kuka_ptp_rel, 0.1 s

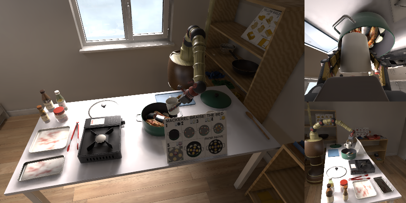R joints 16 54 15 55 -34 76 -55, 676 -338 188, -38 -46 -80, 80 -60 -3, 87. Torso joints 241. Base. Camera 1599 -663 1022, -76 14 -63, 19 98 -1

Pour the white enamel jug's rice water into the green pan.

PTP_REL {A1 0.40, A2 -0.27, A3 -0.10, A4 0.09, A5 1.40, A6 -0.48, A7 -1.16}
GRIP(77.2)
